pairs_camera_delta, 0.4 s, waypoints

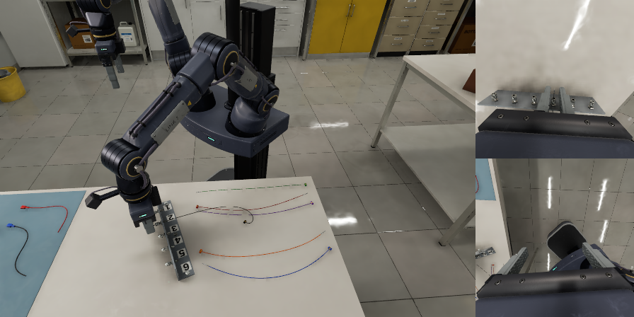R -392 -268 890, 1 76 65, -19 -64 74, 110. L -226 170 694, 1 76 66, -40 -60 69, 16. Camera 634, 0 -75 -66

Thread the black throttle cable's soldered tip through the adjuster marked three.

R: position x=+0 y=-1 z=-1 | L: position x=+0 y=+0 z=+0 grip=-16
